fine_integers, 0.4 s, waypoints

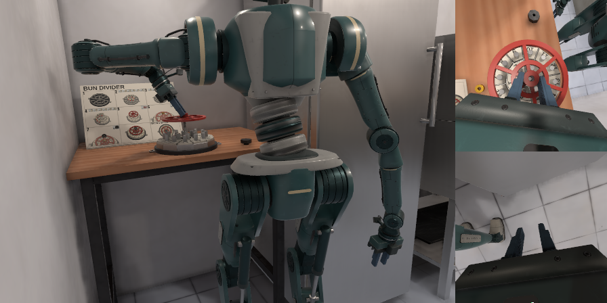R 77 -427 442, 24 2 -97, 7 -100 0, 30. L 384 256 1024, -11 -52 -85, -98 20 0, 29. Base. Camera -830 315 1131, 96 -18 -22, -20 -98 -4
7730,-42727,44246,-31036,-1082,-3849,3026,38391,25558,102361,16820,-20667,4891,2935,0,0,0

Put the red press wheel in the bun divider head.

7688,-42773,44239,-31040,-1078,-3845,3026,38413,25526,100409,16642,-20823,4866,2359,-9,-14,3
